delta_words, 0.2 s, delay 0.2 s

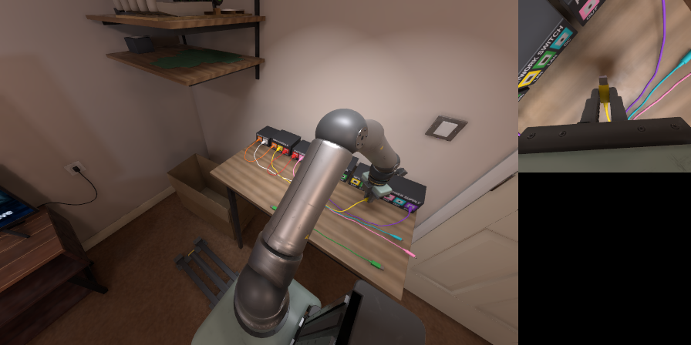R 482 613 464, 18 98 3, 19 -1 -98, 14. Base. Camera 683, 0 70 72, 100 0 0

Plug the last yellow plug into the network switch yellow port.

R left 22 down 1 away 62 ccw 31 close 14 B500500500
